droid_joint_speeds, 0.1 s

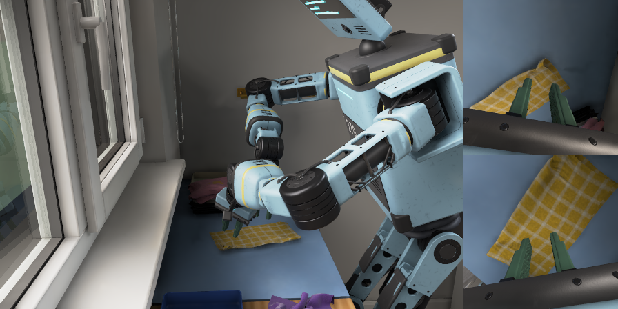R joints 103 21 -114 115 64 -63 38, 373 -29 836, 12 14 -98, 90 -44 4, 29. L joints 83 34 -88 104 -117 61 -50, 471 69 835, 18 -34 -92, 82 -46 33, 28. Torso joints 464. Base. Camera 442 1195 1416, 2 -95 -30, -100 -1 -3

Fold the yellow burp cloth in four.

[0.05, 0.14, -0.02, -0.26, 0.26, 0.33, -1.01, 0.73, -0.08, -0.08, 0.09, -0.06, -0.10, 0.10, 0.58, 0.72, 0.000, 0.000, 0.000, 0.00]
